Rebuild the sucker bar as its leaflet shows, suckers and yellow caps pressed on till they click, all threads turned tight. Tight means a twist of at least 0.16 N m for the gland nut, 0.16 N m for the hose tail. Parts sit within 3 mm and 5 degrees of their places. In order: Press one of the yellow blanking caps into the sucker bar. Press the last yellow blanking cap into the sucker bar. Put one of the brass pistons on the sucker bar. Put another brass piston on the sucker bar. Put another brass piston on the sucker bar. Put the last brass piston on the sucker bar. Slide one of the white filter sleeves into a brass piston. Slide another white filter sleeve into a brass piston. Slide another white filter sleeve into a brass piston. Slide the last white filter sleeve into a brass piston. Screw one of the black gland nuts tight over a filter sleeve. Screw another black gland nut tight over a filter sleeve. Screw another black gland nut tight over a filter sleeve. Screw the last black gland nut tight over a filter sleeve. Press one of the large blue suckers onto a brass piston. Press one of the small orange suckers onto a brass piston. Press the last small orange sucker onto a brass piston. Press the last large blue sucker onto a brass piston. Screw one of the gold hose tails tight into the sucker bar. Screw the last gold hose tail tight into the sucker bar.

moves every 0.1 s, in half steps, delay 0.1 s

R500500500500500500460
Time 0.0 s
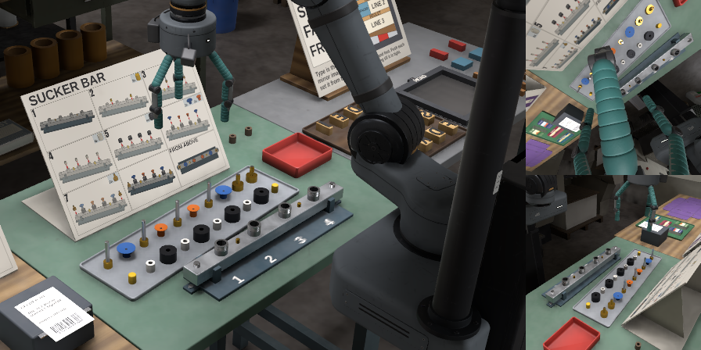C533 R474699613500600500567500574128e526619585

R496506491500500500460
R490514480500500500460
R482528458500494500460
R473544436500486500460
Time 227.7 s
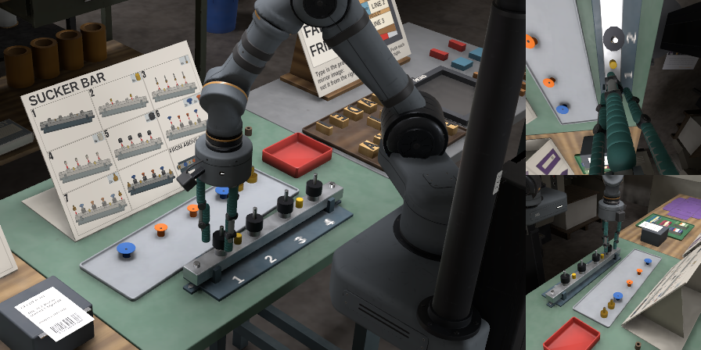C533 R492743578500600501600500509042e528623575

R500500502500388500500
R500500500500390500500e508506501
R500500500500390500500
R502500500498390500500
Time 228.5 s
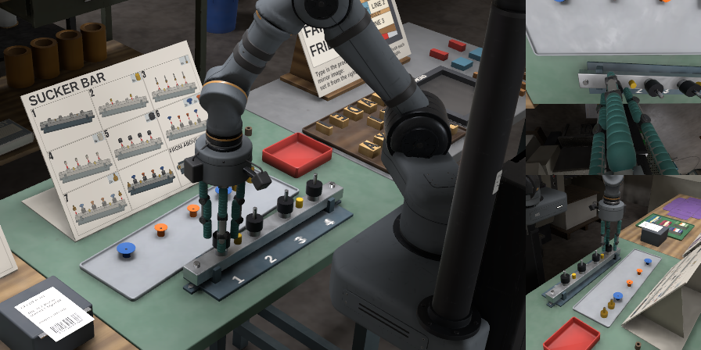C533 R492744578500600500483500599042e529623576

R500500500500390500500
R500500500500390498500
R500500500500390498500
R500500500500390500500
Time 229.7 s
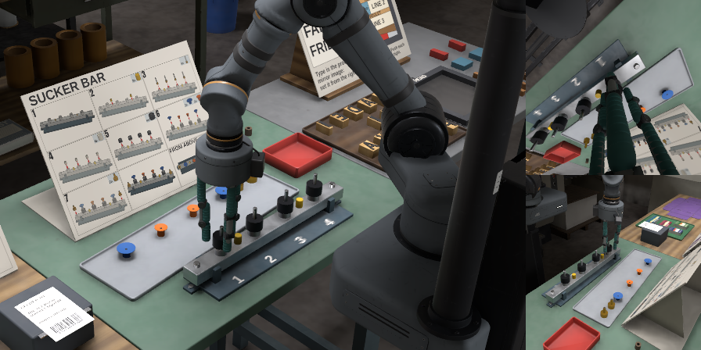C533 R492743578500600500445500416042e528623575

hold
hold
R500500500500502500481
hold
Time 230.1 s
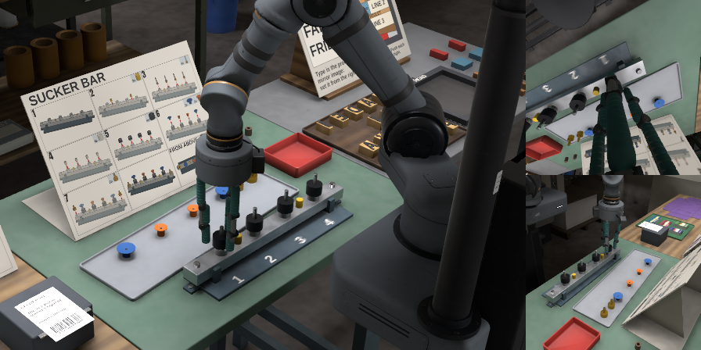C533 R492743578500600500458500409042e528623575

hold
hold
hold
hold
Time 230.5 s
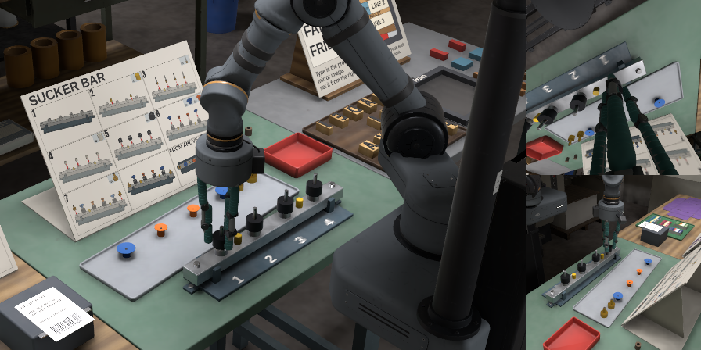C533 R492743578500600500457500410033e528623575

hold
hold
hold
hold
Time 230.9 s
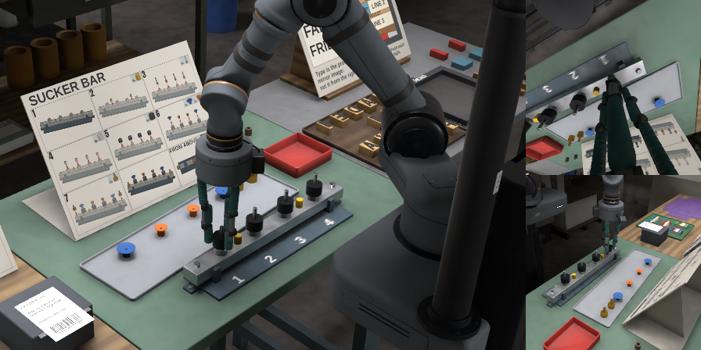C533 R492743578500600500457500410032e528623575

R500500500500532500500
R500500500500566500500e506504501
R500500500500590500500
R500500502500602500500
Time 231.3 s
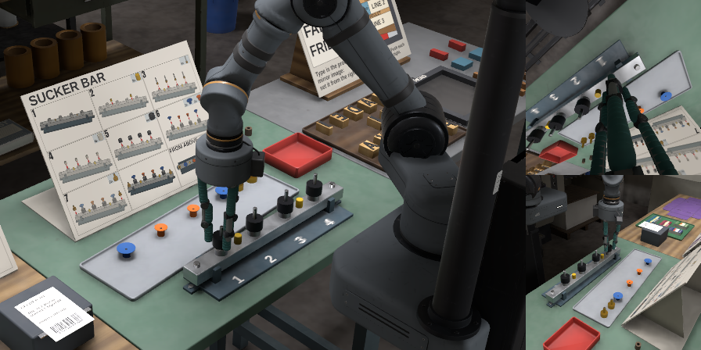C533 R492743578500600500437500422032e528623575

R500500502500608498500
R500500502500610500500
R500500502500610500500
R500500502500610498500
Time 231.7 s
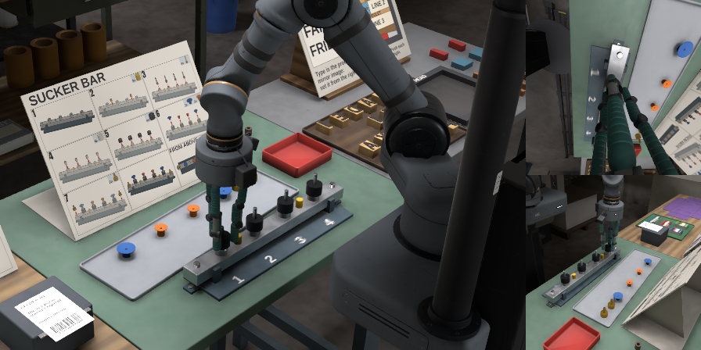C533 R492743578500600500401500490032e528623576

R500500502500610500500
R500500502500610500500
R500500502500610498500
R500500502500610500500e504506503
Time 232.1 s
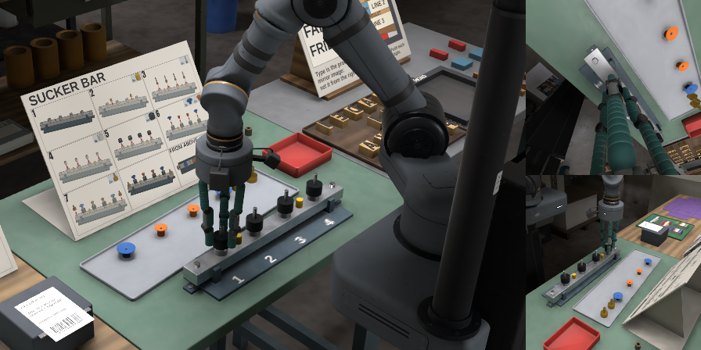C533 R492744578500600500425500566032e528623575

R500500502500610500500
R500500502500612500500
R500500502500612498500
R500500502500610498500
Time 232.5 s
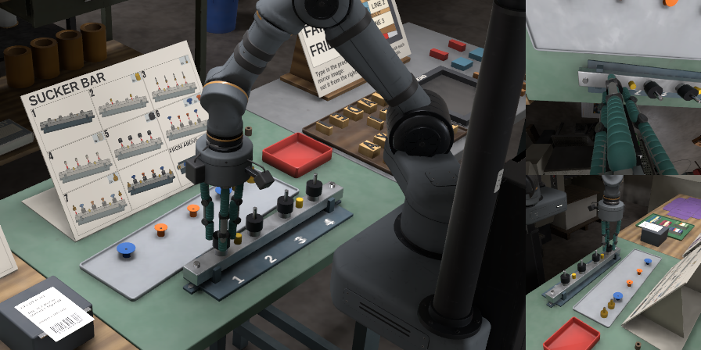C533 R492744578500600500498500600032e528623576

R500500502500610500500
R500500500500612500500
R500500500500610498500
R500500500500610498500
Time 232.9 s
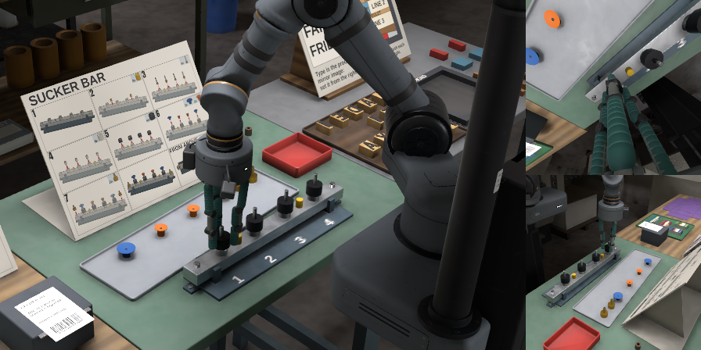C533 R492744578500600500572500570032e528623576

R500500500500610500500
R500500500500612500500
R500500500500612498500
R500500500500610500500e502506500
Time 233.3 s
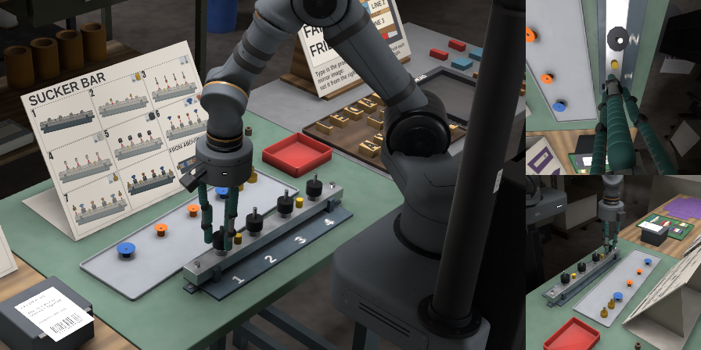C533 R492744578500600500600500505032e528623576

R500500500500610500500
R500500500500610500500
R500500500500612498500
R500500500500606498500
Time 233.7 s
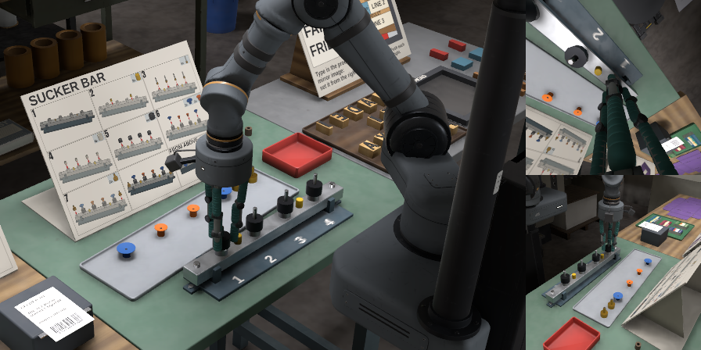C533 R492744578500600500564500423032e528623576

R500500500500586500500
R500500500500560500510
R500500500500532498500
hold
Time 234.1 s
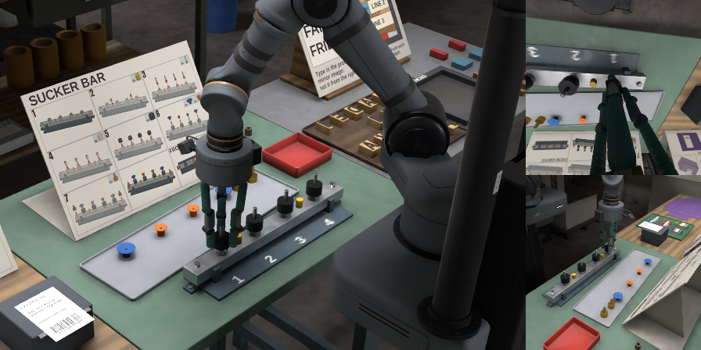C533 R492744578500600500505500400034e528623576

hold
R500500500500494500500
R500500500500468500500
R500500500500436500500
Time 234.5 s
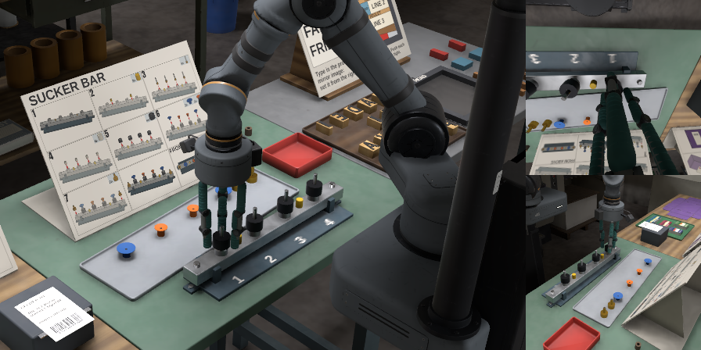C533 R492744578500600500502500400042e528623575

R500500500500412500500
R500500500500396500500
R500500500500390500500
R500500500498390500500e506504503
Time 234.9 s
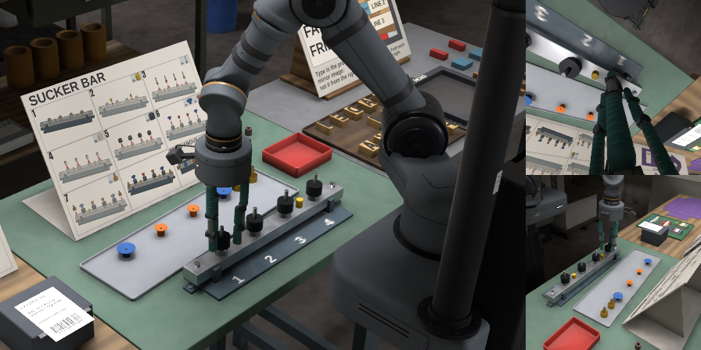C533 R492744578500600500550500414042e527623575

R500500500498390500500
R502500500500390500500
R500500500500390500500
R498500500498390500500
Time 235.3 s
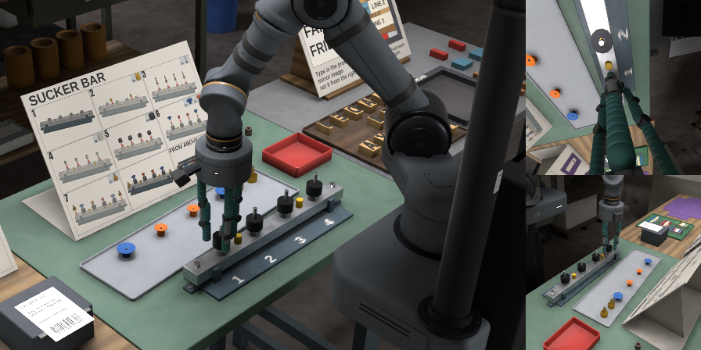C533 R492744578500600500599500488042e528623575

R500500500498390500500
R500500500500390500500
R500500500500390500500
R500500500498390500500
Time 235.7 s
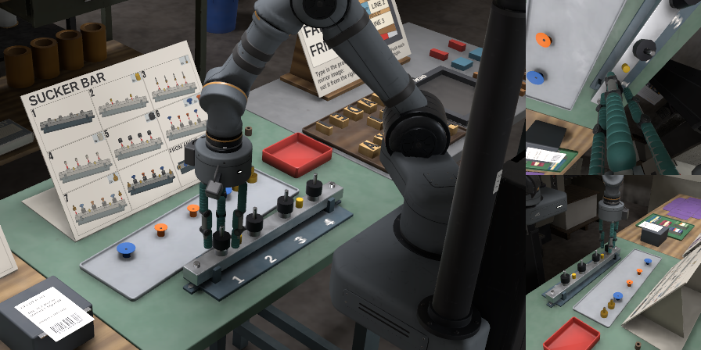C533 R492744578500600500576500565042e528623575

R500500500498390500500
R500500500500390500500
R500500500500390500500
R500500500500390500500
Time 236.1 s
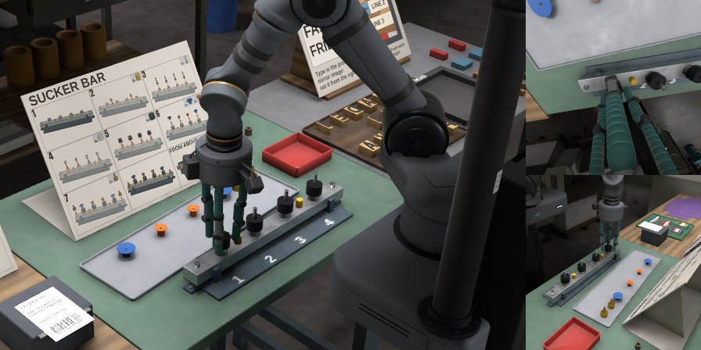C533 R492744578500600500504500600042e528623575

R500500502500390500500
R500500500500390500500e504506501
R500500500500390498500
R500500500500390500500
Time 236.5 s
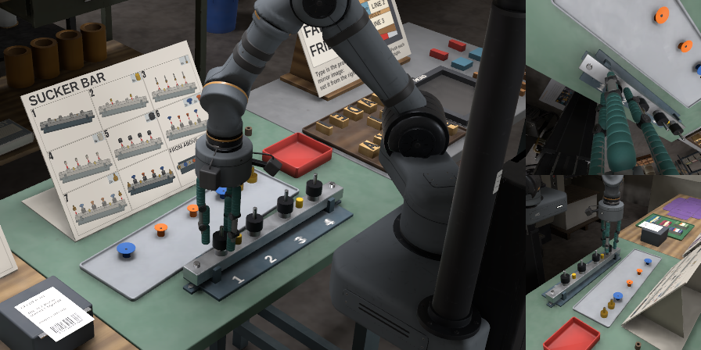C533 R492744578500600500429500570042e528623575

R500500500498390500500
R500500500500390500500
R500500500500390500500
R500500500500390500500
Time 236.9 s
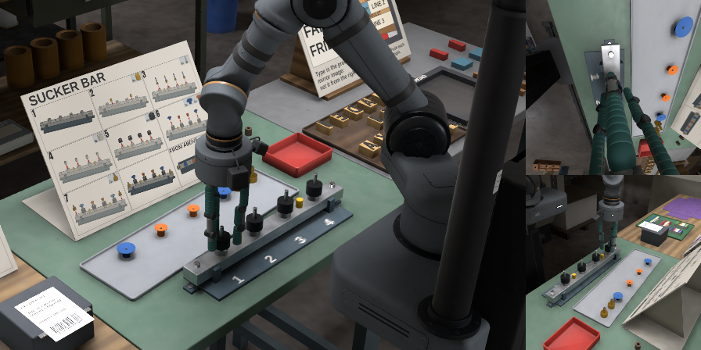C533 R492744578500600500400500496042e528623576

R500500500500390500500
R500500500500394500500
R500500500500414500500
R500500500500440500500
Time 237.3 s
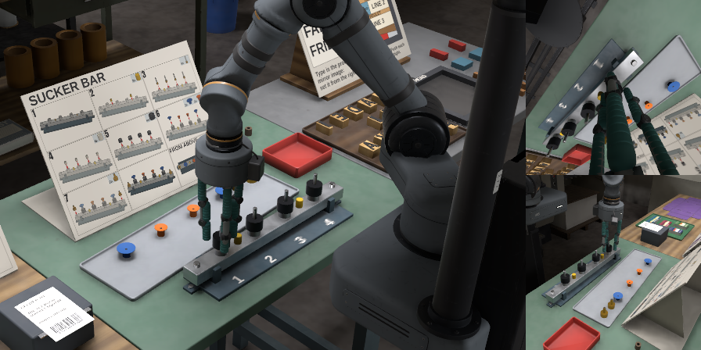C533 R492744578500600500435500424042e528623576

R500500500500470500500
hold
hold
R500500500500500500481
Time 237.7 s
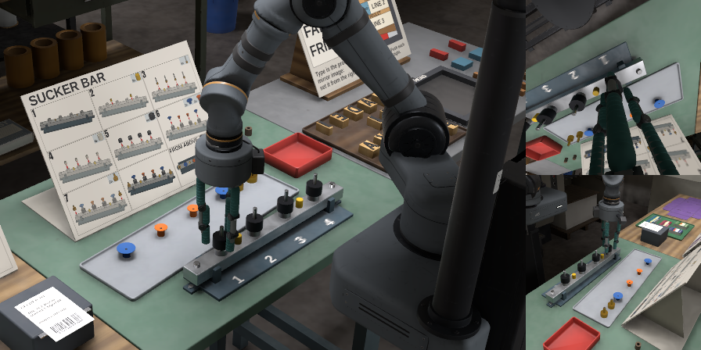C533 R492744578500600500458500409042e528623575

hold
hold
hold
hold
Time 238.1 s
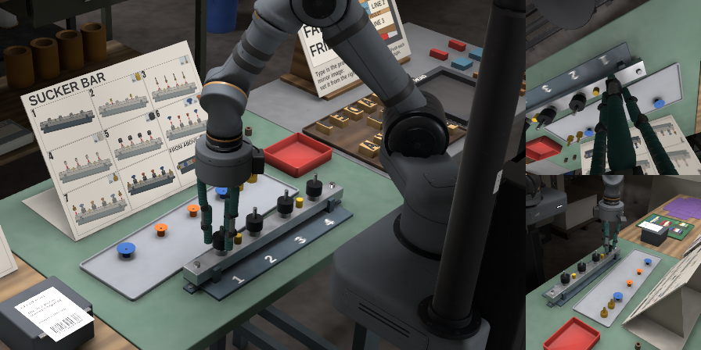C533 R492744578500600500458500409033e528623575

hold
hold
hold
hold
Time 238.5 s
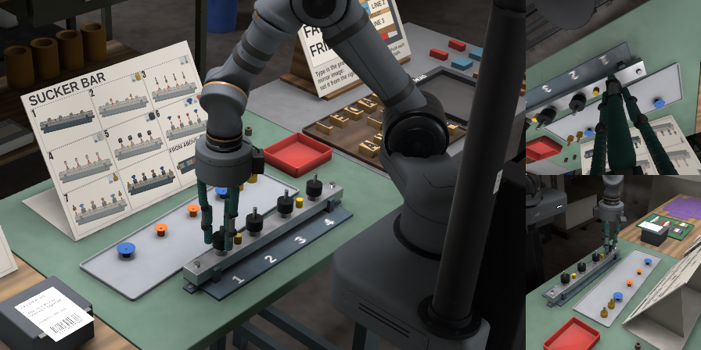C533 R492744578500600500458500409032e528623575

hold
R500500500500532500500
R500500500500568500500
R500500500500590500500
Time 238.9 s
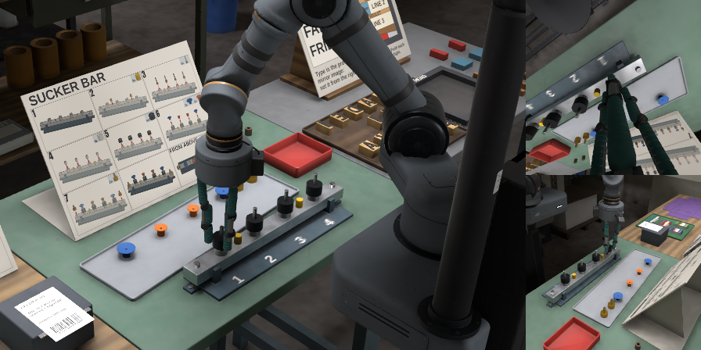C533 R492744578500600500444500417032e528623575

R500500500500602500500e504502501
R500500500500610500500
R500500500502610500500
R500500500502612498500
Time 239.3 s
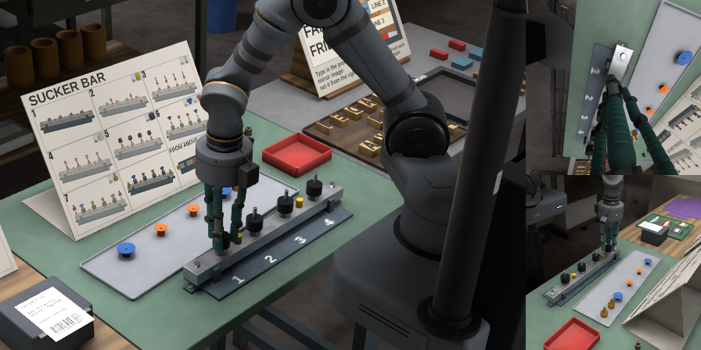C533 R492744578500600500402500479032e528623576

R500500500500610500500
R500500502502610500500
R500500502500610498500e502506502
R500500502500610498500
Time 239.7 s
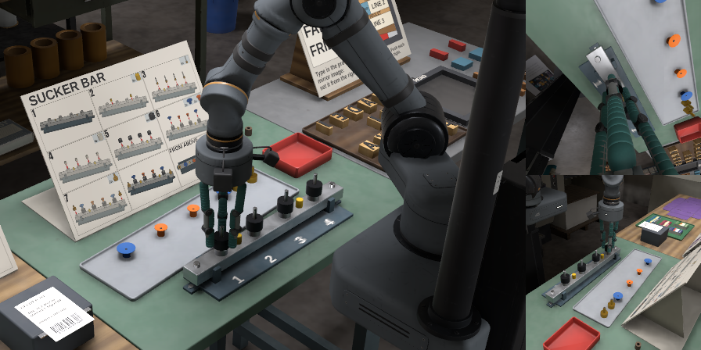C533 R492744578500600500419500558032e528623575

R500500500502610500500
R500500500502612500500
R500500502500610498500
R500500502500610498500
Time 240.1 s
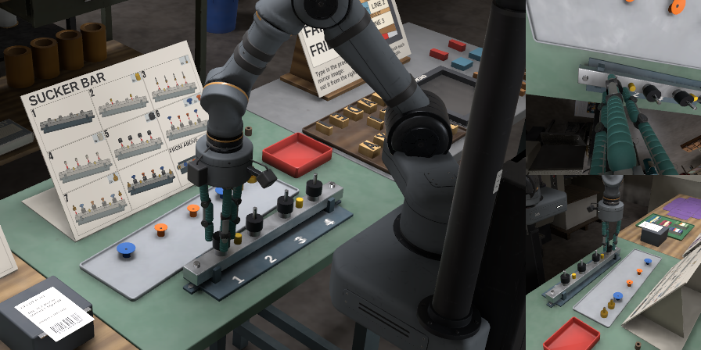C533 R492744578500600500488500599032e528623576

R500500502500610498500
R500500502500612498500
R500500502500612498500
R500500502500610498500
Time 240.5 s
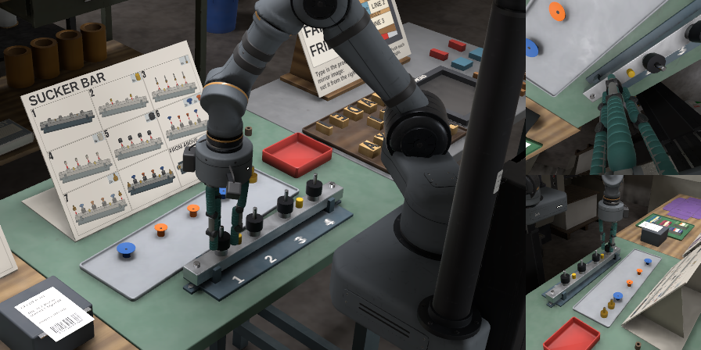C533 R492744578500600500564500576032e528623576

R500500502500610498500
R500500500500612498500
R500500500500612500500e502506500
R500500500500610500500
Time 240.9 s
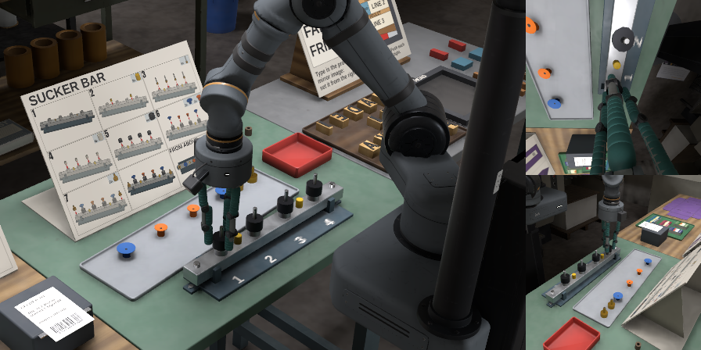C533 R492744578500600500600500504032e528623575

R500500500500610500500
R500500500500610498500
R500500500500612500500
R500500500500612500500
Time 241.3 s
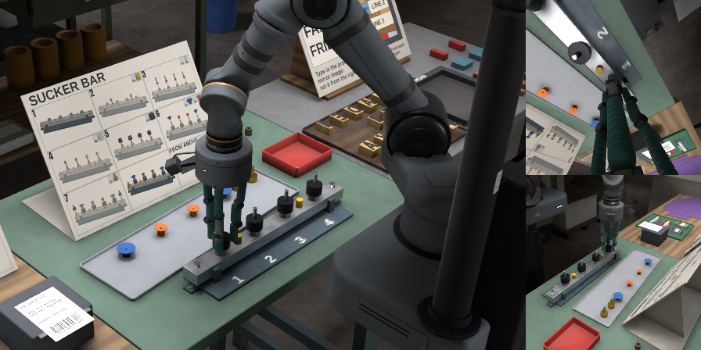C533 R492744578500600500571500430032e528623576

R500500500500606500500
R500500500500586500500
R500500500500560498510
R500500500500530500500
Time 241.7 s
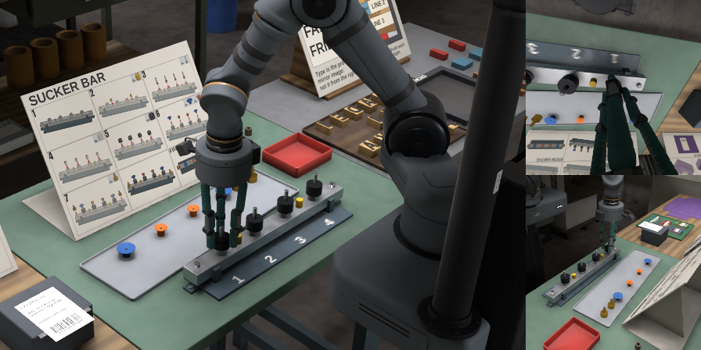C533 R492744578500600500514500401032e528623576

R500500500500510500500
hold
R500500500500494500500
R500500500500466500500
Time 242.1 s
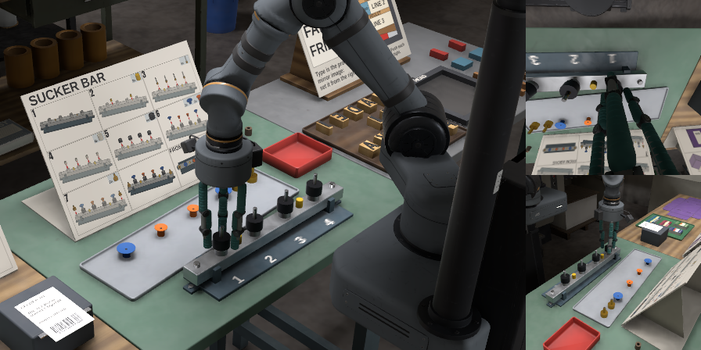C533 R492744578500600500500500400042e528623576

R500500500500436500500
R500500500500412500500
R500500500500398500500
R500500500500390500500e502506500
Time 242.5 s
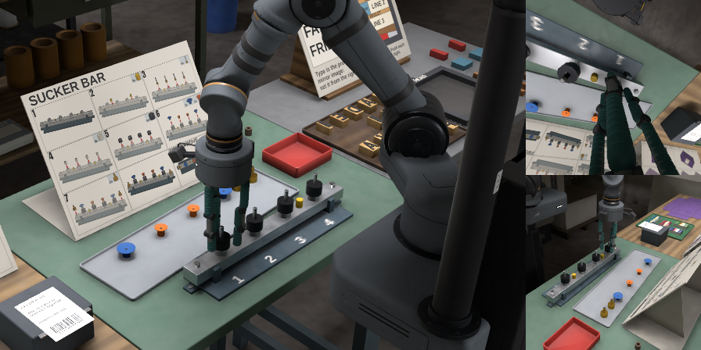C533 R492744578500600500541500409042e527623575

R500500500500388500500
R500500500498390500500
R500500500498390500500
R500500500500390500500
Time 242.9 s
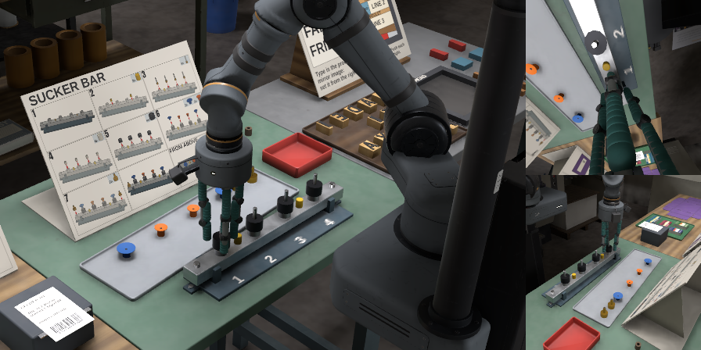C533 R492744578500600500597500478042e528623575

R500500500500390500500
R500500500500390500500
R500500500498390500500
R500500500498390500500
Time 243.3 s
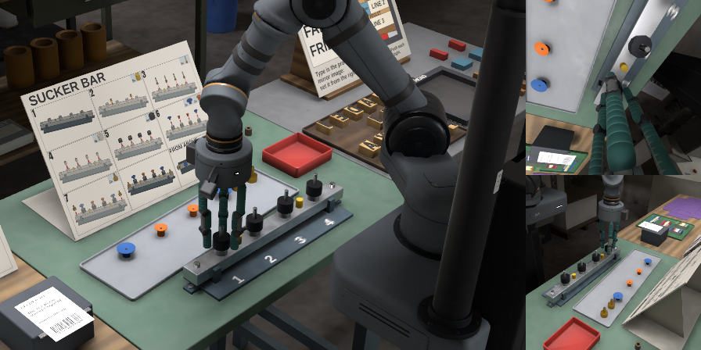C533 R492744578500600500583500556042e528623575

R500500500500390500500
R500500500500390500500
R500500500500388500500
R500500502500390500500e506504501
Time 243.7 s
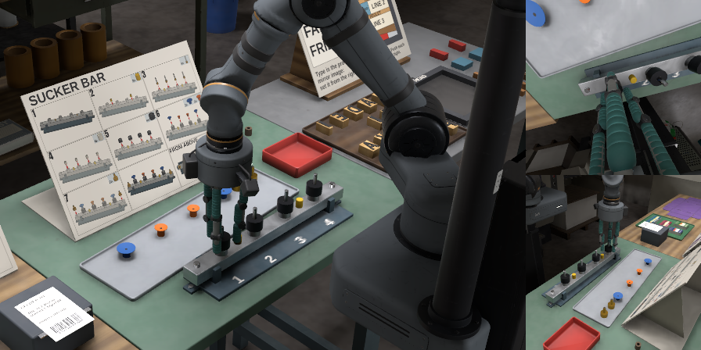C533 R492744578500600500525500597042e527623575

R500500500500390500500
R500500500500390498500
R500500500500390498500
R498502500498390500500
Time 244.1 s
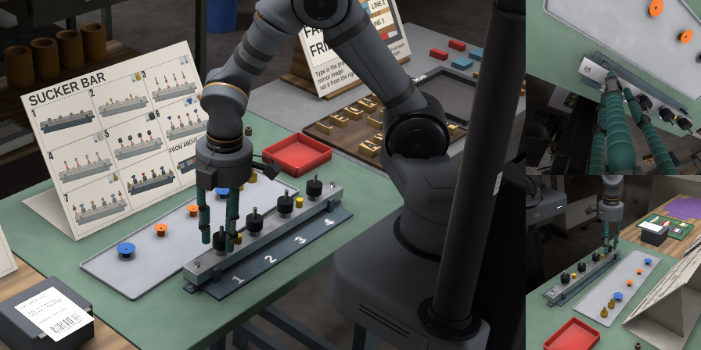C533 R492744578500600500445500584042e528623575

R500500500498390500500
R502500500500390500500
R500500500500390500500
R498500500500390500500
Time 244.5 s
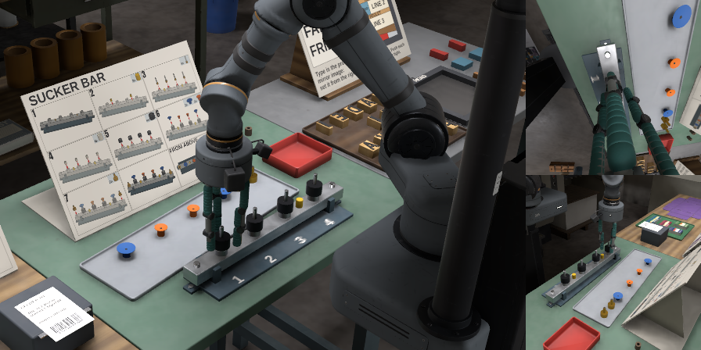C533 R492744578500600500400500507042e528623576

R500500500500390500500
R500500500500390500500
R500500500500392500500
R500500500500414500500
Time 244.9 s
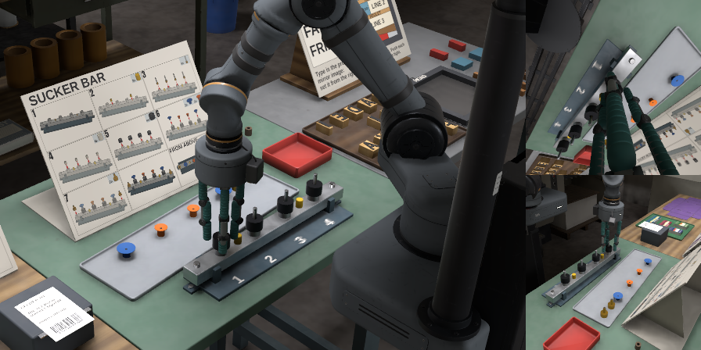C533 R492744578500600500421500439042e527623575

R500500500500440500500
R500500500500470500500
hold
R500500500500500500500
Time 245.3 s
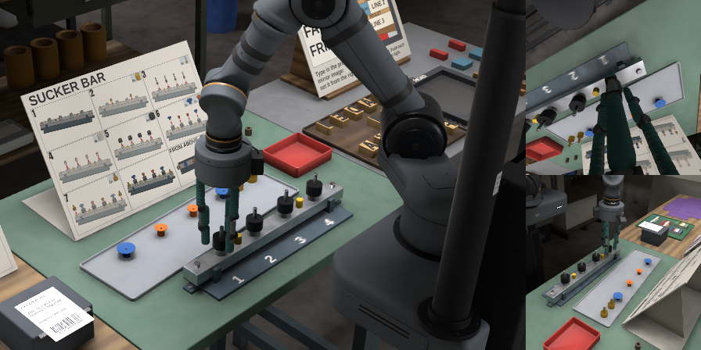C533 R492744578500600500457500410042e527623575

R500500500500500500481
hold
hold
hold
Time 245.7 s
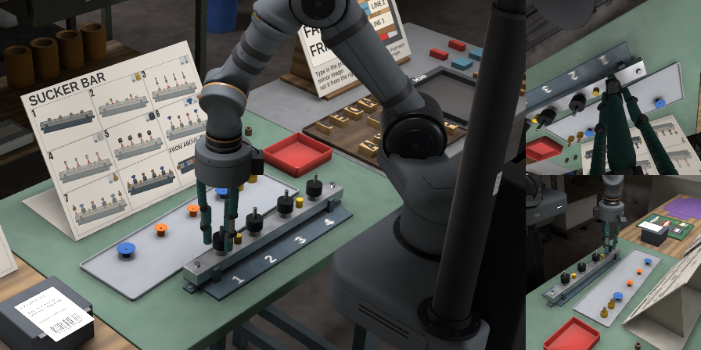C533 R492744578500600500457500410033e527623575

hold
hold
hold
hold
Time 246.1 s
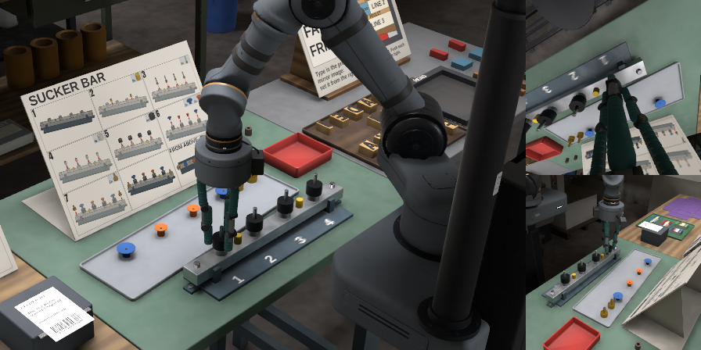C533 R492744578500600500457500410032e527623575

hold
hold
R500500502500532500500
R500500502500566500500
R500500502500590500500
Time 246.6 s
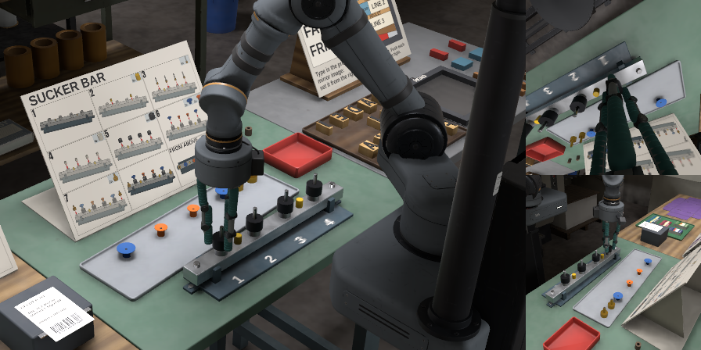C533 R492744578500600500450500414032e527623575

R500500500502604500500e508504500
R500500500502610500500
R500500502500610500500
R500500502500610500500
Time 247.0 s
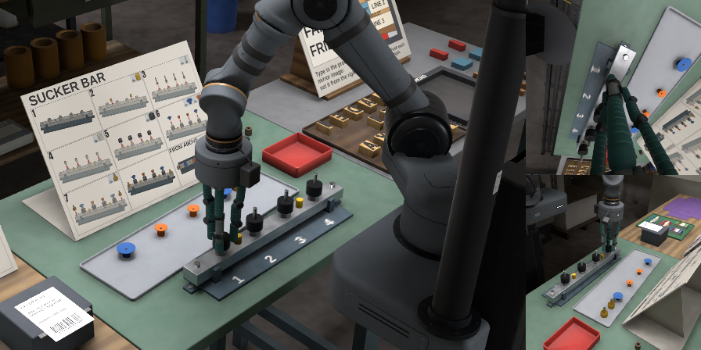C533 R492744578500600500404500470032e528624576

R500500502502610500500
R500500500502610500500
R500500500502612500500
R500500500502610500500
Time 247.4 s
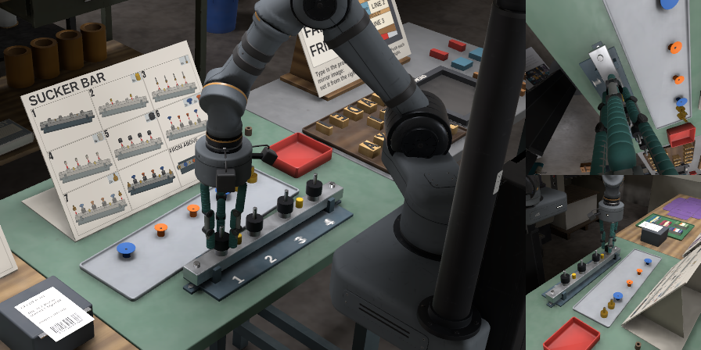C533 R492744578500600500413500550032e528624576

R500500502502610500500
R500500500502610500500
R500500500502610498500
R500500500502610498500
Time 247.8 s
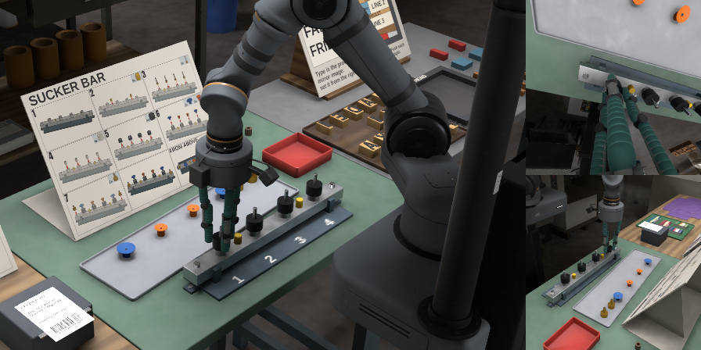C533 R492744578500600500477500597032e528623576

R500500500502610498500
R500500500500612498500
R500500500500610498500
R500500500502610498500
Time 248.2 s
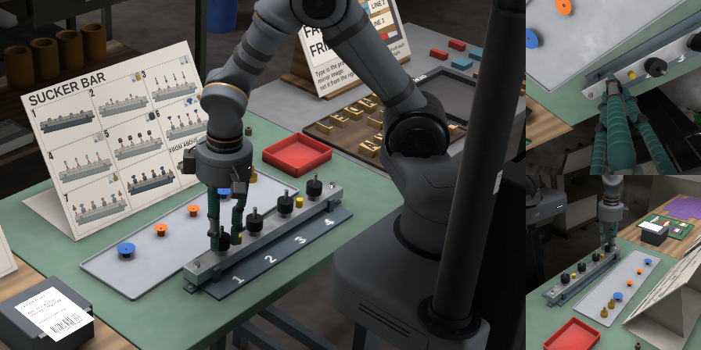C533 R492744578500600500557501582032e528623576

R500500500500610498500e502502500
R500500500500610498500
R500500500500610498500
R500500500500612498500
